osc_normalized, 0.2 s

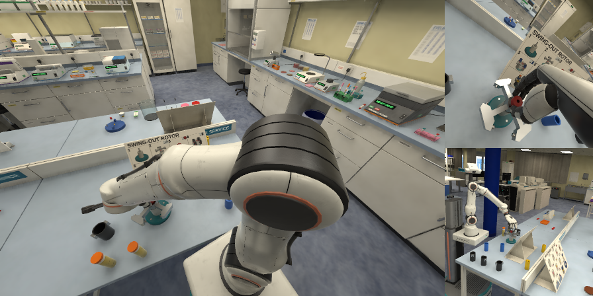R 458 233 146, 0 0 -100, 97 -23 0, 27, tips 22 42 177, 34 89 178, 9 91 178, -14 57 94, -30 56 84. Base. Camera 12 116 759, 63 -37 -68, -50 -86 0

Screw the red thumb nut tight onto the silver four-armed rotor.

[-0.001, -0.003, -0.001, 0.000, 0.000, 0.000, 0.87, 0.007, 0.102, -0.037, -0.010, -0.051, -0.021, -0.002, -0.051, -0.025, 0.000, 0.000, -0.012, 0.002, 0.006, -0.017, 0.000, 0.000, 0.000]
